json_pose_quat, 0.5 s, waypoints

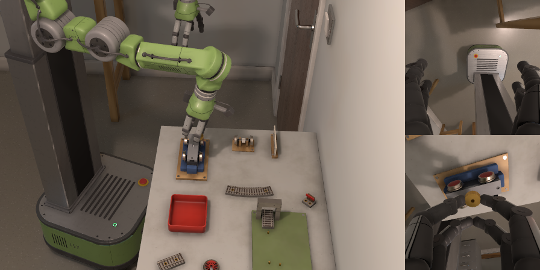R 530 -208 111, -21 -2 -98, 8 -100 0, 18, tips 19 -16 146, 18 18 146, -18 7 143, -18 -6 143. L 350 169 160, 0 0 -100, 0 -100 0, 126, tips 18 74 147, 18 -74 147, -18 -74 147, -18 74 147. Base. Camera 982 -1266 1148, -28 69 -67, 93 38 1
{"right": {"position": [0.530, -0.208, 0.111], "rotation": [0.004, 0.994, 0.040, -0.105], "gripper": 0.018, "thumb": [0.019, -0.016, 0.146], "index": [0.018, 0.018, 0.146], "middle": [-0.018, 0.007, 0.143], "ring": [-0.018, -0.006, 0.143]}, "left": {"position": [0.350, 0.169, 0.160], "rotation": [0.000, 1.000, 0.000, -0.001], "gripper": 0.126, "thumb": [0.018, 0.074, 0.147], "index": [0.018, -0.074, 0.147], "middle": [-0.018, -0.074, 0.147], "ring": [-0.018, 0.074, 0.147]}, "base": [0.000, 0.000, 0.000]}

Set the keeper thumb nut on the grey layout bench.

{"right": {"position": [0.571, -0.190, 0.106], "rotation": [-0.037, 0.918, -0.383, -0.095], "gripper": 0.003, "thumb": [0.019, -0.007, 0.143], "index": [0.018, 0.005, 0.142], "middle": [-0.018, 0.005, 0.142], "ring": [-0.018, -0.004, 0.142]}}
